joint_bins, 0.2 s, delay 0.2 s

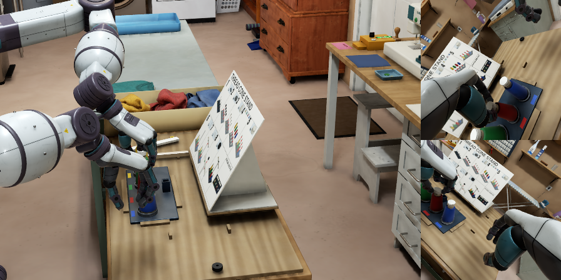R joints 139 85 -119 134 61 -55 46, 567 -329 181, 0 0 -100, 98 22 0, 33, tips 21 31 153, 33 84 154, 9 85 154. L joints 124 27 -108 125 46 -79 77, 613 -44 143, 11 23 -97, -91 42 -1, 8, tips 21 -38 153, 24 -78 154, 9 -55 78. Torso joints 440. Base. Camera 563 -1747 971, 13 90 -41, 99 -15 -2

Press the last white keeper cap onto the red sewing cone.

128 128 128 128 128 128 128 70 128 128 128 128 128 128 128 128 128 128 128 128 129 128 128 128 23 128 130 128 128 126 128 128 128 128 128 128 128 128
